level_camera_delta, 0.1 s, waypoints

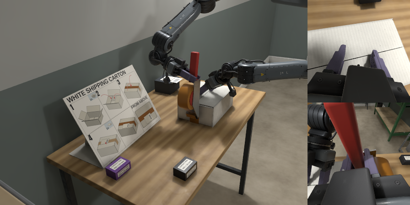R 157 422 1070, 75 33 -58, -56 -17 -81, 26. L 232 536 1203, -40 69 60, 83 0 55, 60. Camera 659, -2 44 90, 100 5 0

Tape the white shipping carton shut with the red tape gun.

R507499511502500499474 L502504499499499499500
